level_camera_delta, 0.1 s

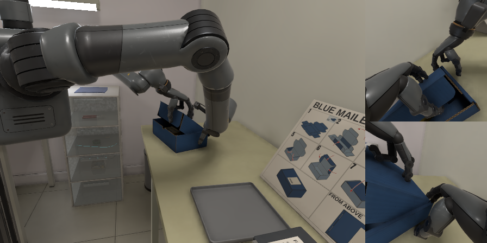R 105 355 863, -35 91 23, 38 -8 92, 70, tips 17 3 123, 28 90 124, 6 90 124, -13 41 67. L 4 286 895, 8 100 5, -87 9 -49, 72, tips 17 -2 124, 28 -91 125, 6 -91 125, -13 -40 66. Base. Camera 407, 1 32 95, 100 -4 0

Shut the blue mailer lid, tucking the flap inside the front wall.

R500500500500500500501t500500500i500500500m500499500r500500500 L495510498504499492496t501497500i500500500m500500500r500500501 B500500500
